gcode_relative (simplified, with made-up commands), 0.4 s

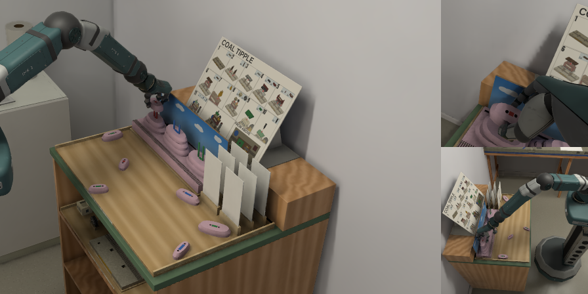R 708 381 144, 1 37 -93, 100 5 3, 24, tips 16 18 124, 15 68 125, 6 45 62. Camera -8 -1338 1161, 42 73 -54, 89 -46 7

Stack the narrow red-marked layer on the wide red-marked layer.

G91 G1 X0.2 Y-2.0 Z-3.1 A-0.7 B0.9 C0.0 S8.3
